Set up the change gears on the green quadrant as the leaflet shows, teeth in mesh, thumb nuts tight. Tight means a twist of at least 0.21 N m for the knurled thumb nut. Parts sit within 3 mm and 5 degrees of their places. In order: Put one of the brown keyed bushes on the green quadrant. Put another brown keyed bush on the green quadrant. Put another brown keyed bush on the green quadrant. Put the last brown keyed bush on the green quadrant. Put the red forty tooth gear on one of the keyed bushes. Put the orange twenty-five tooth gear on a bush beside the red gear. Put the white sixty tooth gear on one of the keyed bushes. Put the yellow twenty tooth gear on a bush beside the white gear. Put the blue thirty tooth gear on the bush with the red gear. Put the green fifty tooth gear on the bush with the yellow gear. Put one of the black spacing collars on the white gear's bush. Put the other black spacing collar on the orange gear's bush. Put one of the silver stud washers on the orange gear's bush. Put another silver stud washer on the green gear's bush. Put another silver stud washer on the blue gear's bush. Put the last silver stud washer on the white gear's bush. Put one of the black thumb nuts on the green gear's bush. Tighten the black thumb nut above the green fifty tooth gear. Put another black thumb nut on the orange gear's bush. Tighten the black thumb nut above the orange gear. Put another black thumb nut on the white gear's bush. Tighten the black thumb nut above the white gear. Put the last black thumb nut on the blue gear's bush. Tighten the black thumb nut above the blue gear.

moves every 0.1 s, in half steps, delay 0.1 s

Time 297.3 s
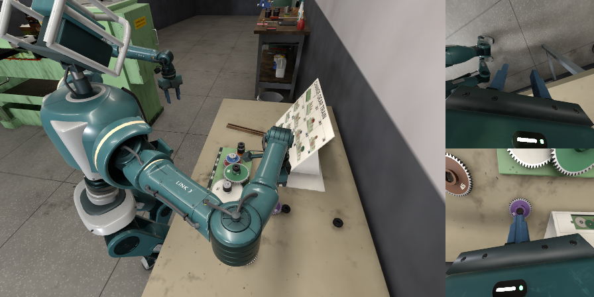C542 R536646362501600500495500600000e503588295 L432640505501600499577500564046e358573509

R523508492506522511500
R538512487507540521500
R552518482507552530500
R560528480506550529500
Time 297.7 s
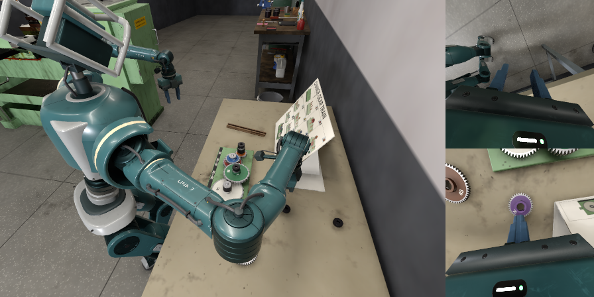C542 R544648360486599507523496597000e505587298 L432640505501600499577500564046e358573509

R560532480503542523540
R544526484501526515540
R524518490500510504540
R509510495500502500537
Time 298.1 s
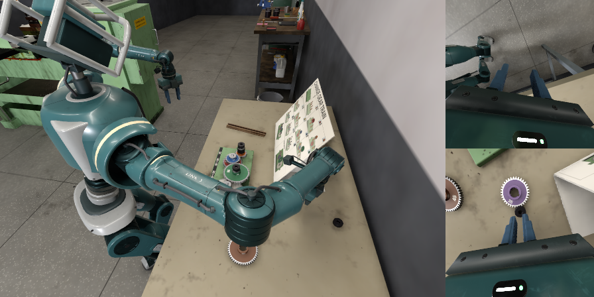C542 R553654356476596513543499590022e509587303 L432640505501600499577500564046e358573509

hold
hold
hold
hold
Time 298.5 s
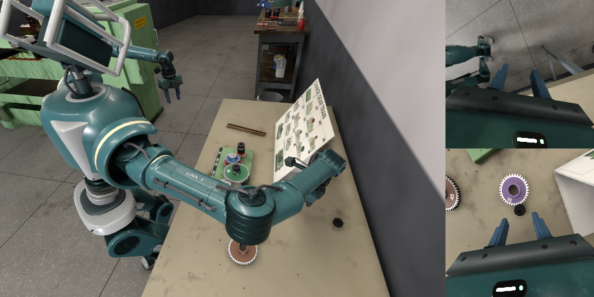C542 R553654356476596513543499590050e509587304 L432640505501600499577500564046e358573509

hold
R496516502
R491532505499500498500
R488546506
R486552507499498498500
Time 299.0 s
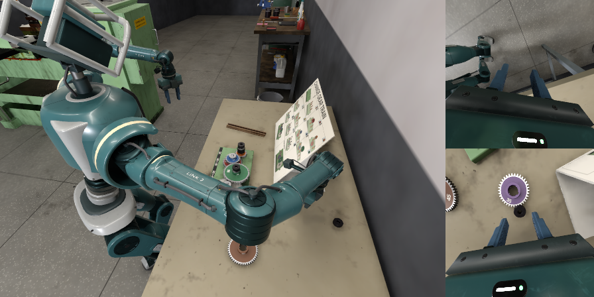C542 R552659357476596512543499590050e509589304 L432640505501600499577500564046e358573509

R489542506
R493526504
R496512502
hold
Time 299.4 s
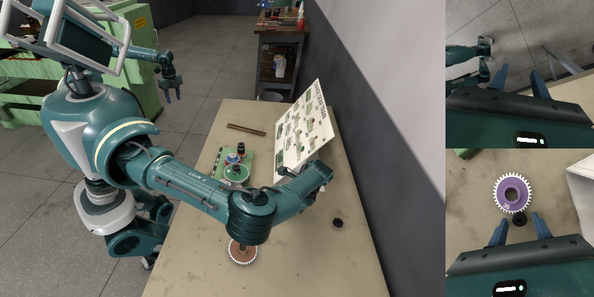C542 R550667358477597512542499591050e510590305 L432640505501600499577500564046e358573509

hold
R500500500500500500460
R500500500500500500460
R500500500500500500460
R500500500500500500460
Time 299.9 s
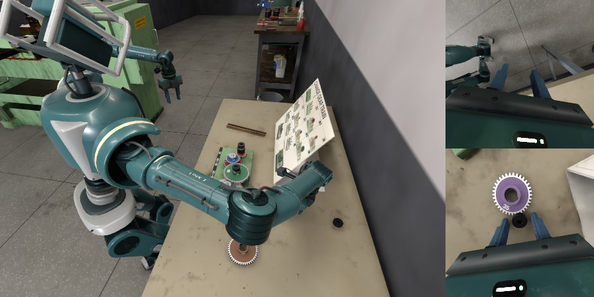C542 R550667358477597512542499591036e510590305 L432640505501600499577500564046e358573509

hold
hold
hold
hold
R505480497
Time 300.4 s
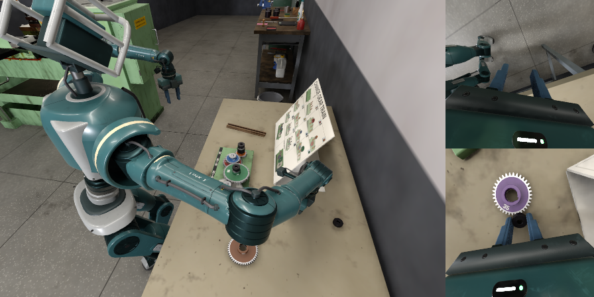C542 R550667358477597512542499591028e510590305 L432640505501600499577500564046e358573509

R507458496e495486496
R504438498501498497500
R493426504501492497500
R466424513503472494500
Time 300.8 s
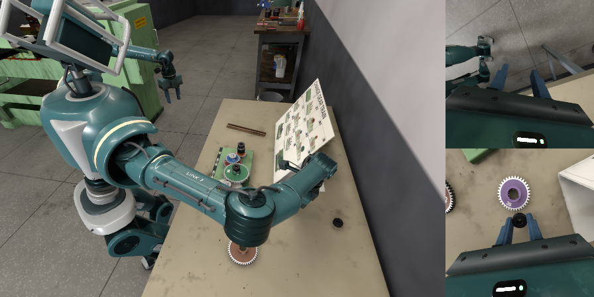C542 R550655358478597512540498592028e508587302 L432640505501600499577500564046e358572509

R438434523507450487500
R420460528508434485500
R410486531507426483500
R405498534507422483500
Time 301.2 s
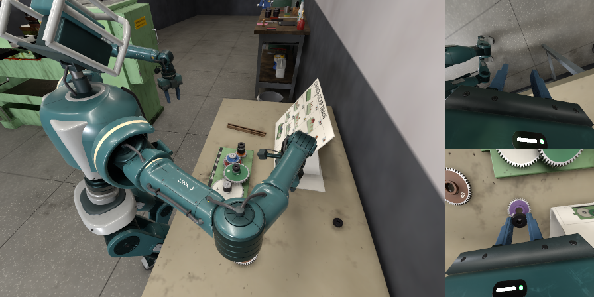C542 R534645364486599508493491599028e503588295 L432640505501600499577500564046e358572509

R405500534505422484500
R405500534502422486500
R407500533500422487500
R412502530499426489500
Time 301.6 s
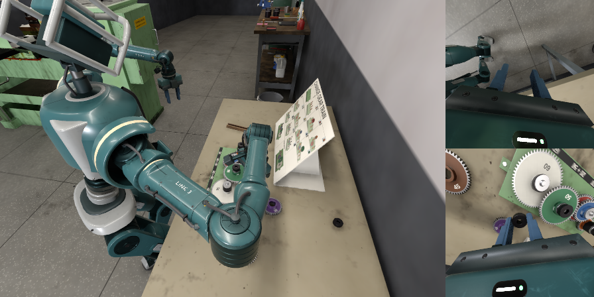C542 R513646371496600503437495578028e503588295 L432640505501600499577500564046e358572509

R420504528497436490500e522484529
R441506522499456494500e519484524
R465506511499476498500
R484504504500490500500
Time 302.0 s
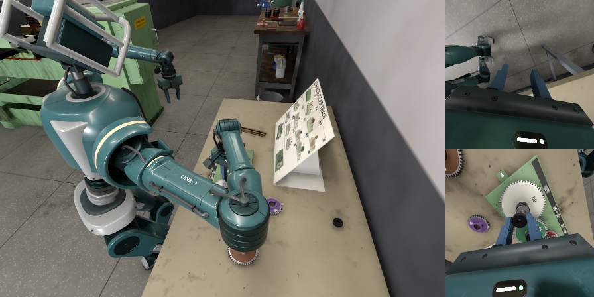C542 R500647376500600501414500551028e507586301 L432640505501600499577500564046e358573509

hold
hold
hold
hold
R501510502
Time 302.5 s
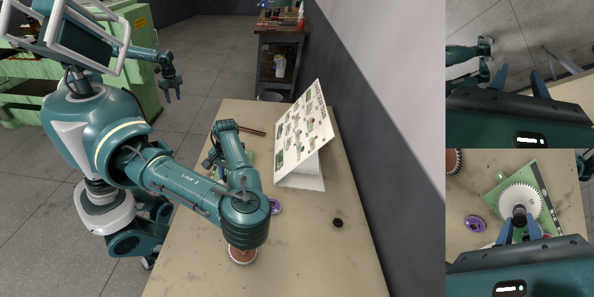C542 R500647376501600501413500550028e507586301 L432640505501600499577500564046e358573509

R501518502498500501500
R501518502
R500512500
R500506500
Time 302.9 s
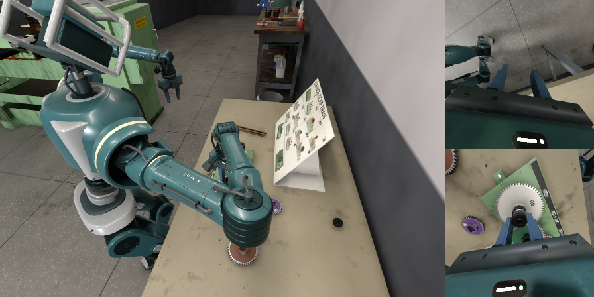C542 R500650376500600500413500550028e508586302 L432640505501600499577500564046e358573509

hold
hold
R500504500500550500500
R500504500500600500500
R500504500500616500500
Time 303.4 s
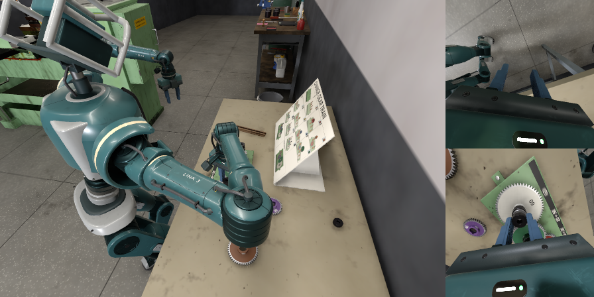C542 R500650376500600500429500570028e508586302 L432640505501600499577500564046e358573509

R500504500500618500500e500496504
R500504500498618501500
R499504503498618501500
R499504503498618501500
